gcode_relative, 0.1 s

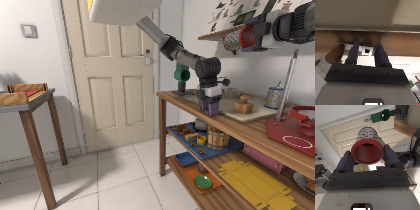R 394 -228 1038, 22 97 -5, -6 -4 -100, 77. L 313 -158 761, 16 -4 -99, -22 -98 0, 42. Base. Camera -150 -565 953, 44 85 -29, 89 -46 0

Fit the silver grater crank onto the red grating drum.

T1 G91 G1 X0.0 Y0.0 Z0.0 A0.0 B0.0 C0.0 S67.0
T2 G91 G1 X0.0 Y0.0 Z0.0 A0.0 B0.0 C0.0 S1.9
